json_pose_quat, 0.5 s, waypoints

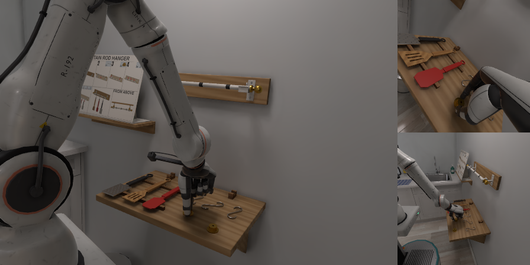R 543 85 28, 1 0 -100, 84 54 1, 9, tips 21 43 177, 22 84 179, 9 62 93, -14 58 82, -31 58 74. Base. Camera -42 -453 448, 73 65 -20, 67 -74 7
{"arm": {"position": [0.543, 0.085, 0.028], "rotation": [0.007, 0.480, 0.877, 0.001], "gripper": 0.009, "thumb": [0.021, 0.043, 0.177], "index": [0.022, 0.084, 0.179], "middle": [0.009, 0.062, 0.093], "ring": [-0.014, 0.058, 0.082], "little": [-0.031, 0.058, 0.074]}, "base": [0.000, 0.000, 0.000]}

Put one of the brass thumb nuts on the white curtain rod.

{"arm": {"position": [0.541, 0.072, 0.127], "rotation": [0.003, 0.493, 0.870, -0.002], "gripper": 0.000, "thumb": [0.023, 0.058, 0.173], "index": [0.024, 0.069, 0.174], "middle": [0.009, 0.064, 0.089], "ring": [-0.014, 0.060, 0.080], "little": [-0.030, 0.059, 0.073]}}
